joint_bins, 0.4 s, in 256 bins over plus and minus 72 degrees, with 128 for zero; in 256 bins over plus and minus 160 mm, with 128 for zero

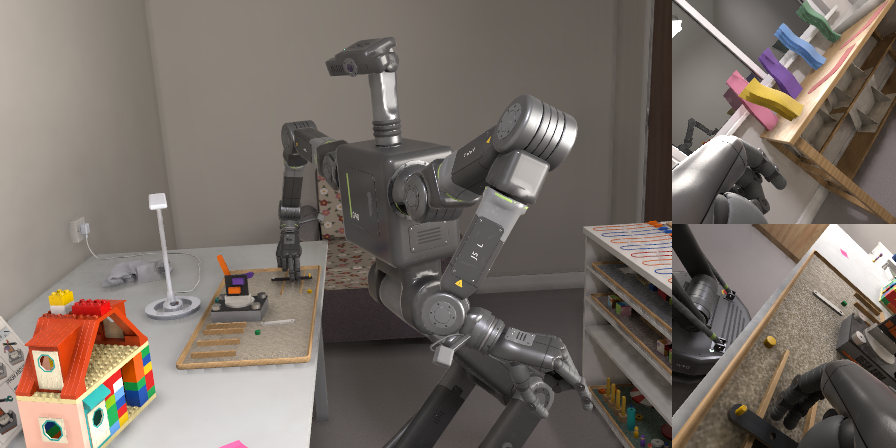R joints -3 103 -85 75 17 64 13, 60 -608 27, 0 0 -100, 41 91 0, 28, tips 15 25 124, 24 68 126, 7 69 125, -10 40 66, -22 39 60. L joints 8 119 -62 126 63 -89 158, 46 622 170, -37 25 -89, 52 -74 -42, 35, tips 15 -12 124, 15 -81 125, 7 -44 74, -10 -41 66, -22 -39 60. Torso joints 283. Base. Camera 665 1323 696, -35 -90 -24, -92 38 -7

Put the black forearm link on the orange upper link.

128 128 128 128 128 128 128 32 128 134 128 128 120 128 128 120 128 128 128 128 128 128 128 128 128 128 128 128 128 128 94 128 128 128 128 128 128 128 128 128 128 128 128 128 128 128 128 128 128 128
